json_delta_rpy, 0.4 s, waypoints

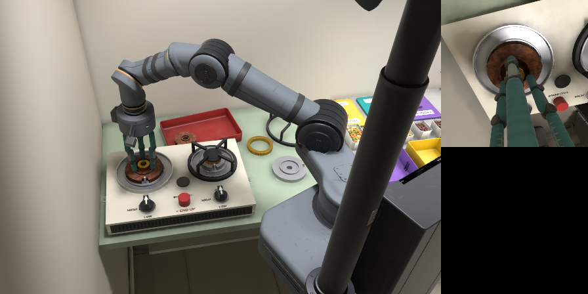R 596 258 105, 1 0 -100, 13 -99 0, 47. Base. Camera -287 565 987, 62 -41 -67, -54 -84 1

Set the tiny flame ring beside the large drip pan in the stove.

{"arm": {"position": {"x": 0.2, "y": -0.1, "z": 0.1}, "rotation": {"roll": 0.1, "pitch": 0.1, "yaw": 0.2}, "grip": 0.00}, "base": {"forward": 0.3, "left": 0.3, "turn_left": 0.1}}
